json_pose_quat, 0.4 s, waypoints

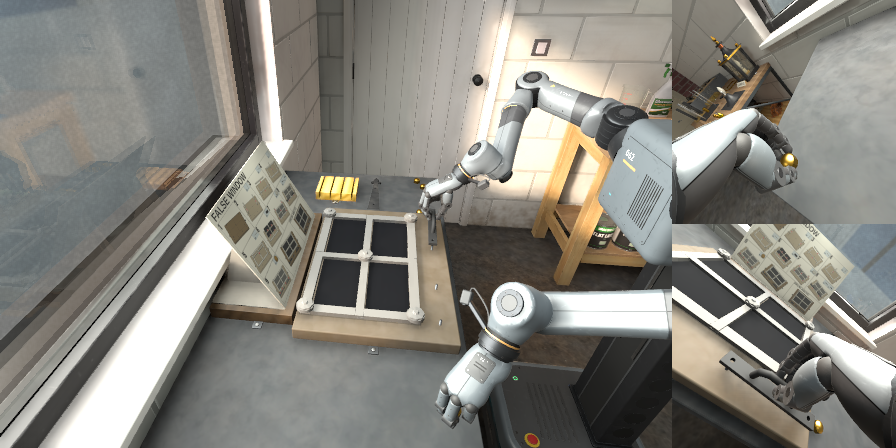R 548 -146 70, 2 1 -100, 100 0 2, 7, tips 17 35 123, 25 59 124, 6 58 124, -14 42 56. L 552 458 56, 0 0 -100, -64 -77 0, 18, tips 17 -28 124, 25 -63 125, 6 -61 125, -14 -43 56. Base. Camera 704 862 718, 12 -81 -57, -99 -13 -1
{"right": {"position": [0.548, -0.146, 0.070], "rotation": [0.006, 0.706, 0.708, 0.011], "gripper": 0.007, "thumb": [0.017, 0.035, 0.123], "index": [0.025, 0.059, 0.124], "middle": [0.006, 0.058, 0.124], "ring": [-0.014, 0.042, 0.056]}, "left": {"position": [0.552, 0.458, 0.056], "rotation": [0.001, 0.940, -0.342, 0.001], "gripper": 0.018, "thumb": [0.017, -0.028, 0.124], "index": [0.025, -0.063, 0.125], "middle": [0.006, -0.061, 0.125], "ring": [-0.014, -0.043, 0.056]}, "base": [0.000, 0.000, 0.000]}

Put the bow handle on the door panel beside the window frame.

{"right": {"position": [0.551, -0.145, 0.060], "rotation": [0.006, 0.691, 0.723, 0.002], "gripper": 0.000, "thumb": [0.018, 0.047, 0.120], "index": [0.025, 0.053, 0.122], "middle": [0.006, 0.051, 0.121], "ring": [-0.013, 0.042, 0.056]}, "left": {"position": [0.553, 0.458, 0.056], "rotation": [0.002, 0.939, -0.343, -0.001], "gripper": 0.003, "thumb": [0.018, -0.037, 0.122], "index": [0.024, -0.055, 0.123], "middle": [0.006, -0.058, 0.124], "ring": [-0.013, -0.042, 0.056]}}
